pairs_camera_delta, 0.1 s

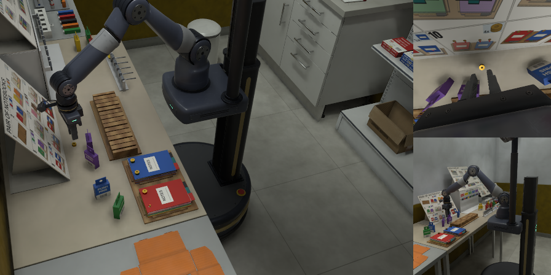R -484 -14 1616, -6 73 69, -53 -61 59, 25. Base. Camera 1182, 7 -73 -68

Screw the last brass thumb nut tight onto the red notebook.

position x=+0 y=+6 z=+5 rotation rx=+0.0 ry=+0.0 rz=+0.2 | base forward=+0 left=+0 turn_left=+0.0
